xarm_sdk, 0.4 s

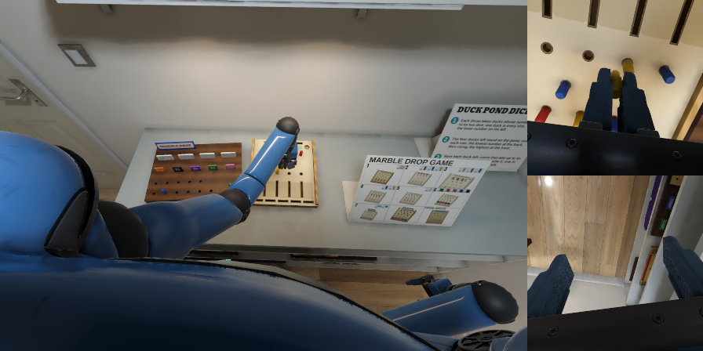R 235 -438 127, 0 0 -100, 82 58 0, 94. L 586 92 114, 0 0 -100, -28 96 0, 12. Base. Camera 94 20 876, 48 15 -87, 30 -95 0
right.set_servo_cartesian([235.4, -437.8, 127.1, 179.9, -0.1, 125.3])
right.set_gripper_position(850)
left.set_servo_cartesian([586.2, 92.1, 114.2, 179.8, 0.0, -163.9])
left.set_gripper_position(113)
base.move(0.0, 0.0, 0.0)

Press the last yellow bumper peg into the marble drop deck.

right.set_servo_cartesian([235.3, -437.8, 127.1, 179.9, -0.1, 125.3])
left.set_servo_cartesian([598.9, 58.8, 99.0, 180.3, 0.1, -164.4])
left.set_gripper_position(4)
base.move(-0.1, 0.0, 0.0)
